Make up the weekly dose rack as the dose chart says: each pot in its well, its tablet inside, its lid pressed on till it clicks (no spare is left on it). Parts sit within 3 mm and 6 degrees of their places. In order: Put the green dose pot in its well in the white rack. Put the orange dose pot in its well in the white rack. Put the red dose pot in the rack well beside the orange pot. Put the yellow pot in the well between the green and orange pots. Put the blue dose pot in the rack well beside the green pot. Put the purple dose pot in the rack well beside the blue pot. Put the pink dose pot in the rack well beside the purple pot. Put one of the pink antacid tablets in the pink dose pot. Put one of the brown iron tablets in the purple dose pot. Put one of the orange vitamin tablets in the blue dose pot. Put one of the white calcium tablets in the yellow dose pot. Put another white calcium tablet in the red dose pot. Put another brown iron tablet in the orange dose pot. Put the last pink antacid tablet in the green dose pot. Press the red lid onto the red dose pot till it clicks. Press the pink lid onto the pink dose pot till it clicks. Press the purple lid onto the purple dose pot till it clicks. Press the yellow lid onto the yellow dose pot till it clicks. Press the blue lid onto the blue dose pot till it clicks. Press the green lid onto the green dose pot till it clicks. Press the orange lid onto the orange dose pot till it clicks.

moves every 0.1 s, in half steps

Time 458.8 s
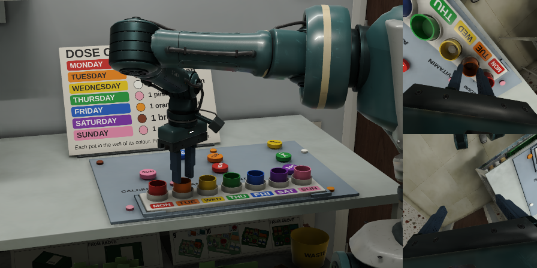C518 R650603619501600500400501509110e717557589 L493646597500600500433500426030e475557533

hold
hold
hold
hold
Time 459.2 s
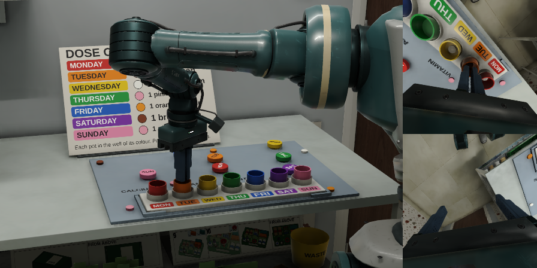C518 R650603619501600500400501509110e717557589 L493646597500600500433499426001e475557533

hold
hold
L500502500
L502512499
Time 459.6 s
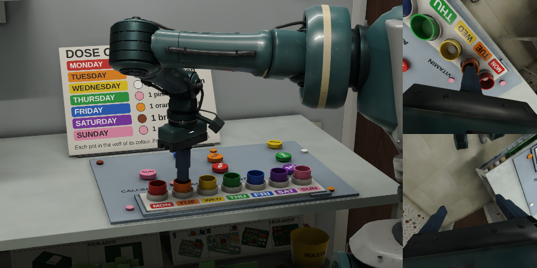C518 R650603619501600500400501509110e717557589 L493646597499600500433500426000e475557533

L502526499
L500532500
L500526500
L500516500
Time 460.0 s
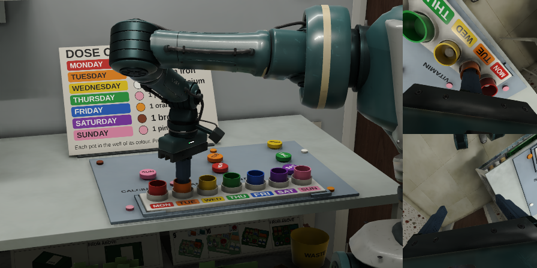C518 R650603619501600500400501509110e717557589 L493652597500600500433499426000e475558536

L498506501
L497502502
L494502501
hold
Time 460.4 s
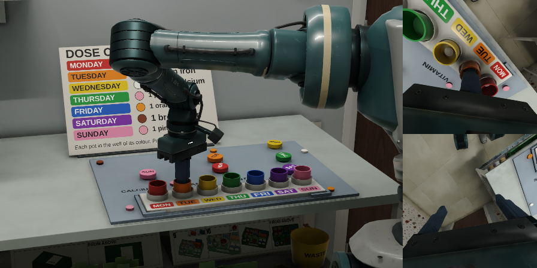C518 R650603619501600500400501509110e717557589 L493652597500600500433500426000e475558536

L496498500
L498478501
L500444500
L502440499e502494468
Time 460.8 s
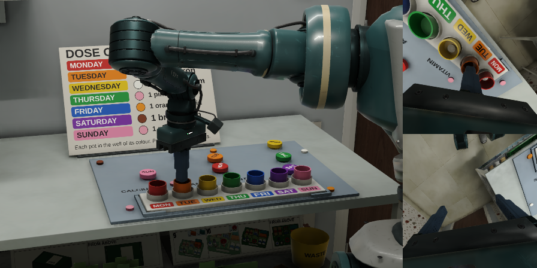C518 R650603619501600500400501509110e717557589 L492644597499600500433500426000e475557533

L502468499
hold
hold
hold
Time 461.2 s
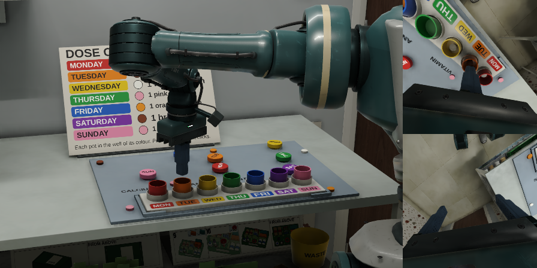C518 R650603619501600500400501509110e717557589 L493642598500600500433500426000e475557531

L493500523500500500530
L485504549
L482518571
L479530578
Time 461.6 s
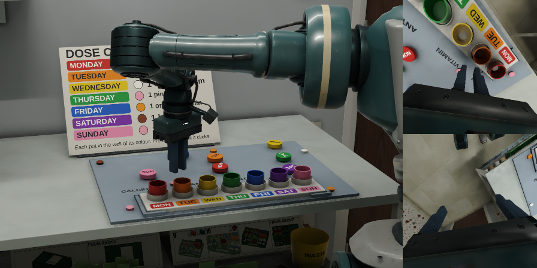C518 R650603619501600500400501509110e717557589 L490644607500600500433500426016e475560539

L482536567
L486536550502500499500
L493524527
hold
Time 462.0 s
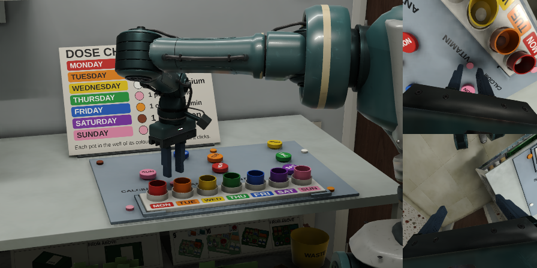C518 R650603619501600500400501509110e717557589 L487651618500600500433500426030e476565551

hold
hold
L500522500500500500497
L500540500500500500492
